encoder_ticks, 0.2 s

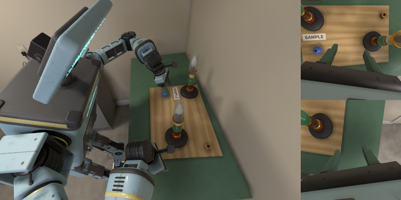R joints 113 57 -97 135 -115 73 64, 430 -192 953, 38 14 -92, 31 -95 -1, 59. L joints 115 50 -86 120 -105 80 54, 504 189 1022, 38 -12 -92, -29 -96 1, 70. Torso joints 440. Base. Camera 419 -413 1598, -3 68 -74, 100 -4 -8
3336,2693,943,3582,734,2882,2780,59,3359,2622,1070,3409,858,2956,2661,70,440,0,0,2048

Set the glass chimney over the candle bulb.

3337,2693,944,3582,735,2883,2780,59,3347,2645,1068,3415,843,2944,2652,70,440,0,0,2048
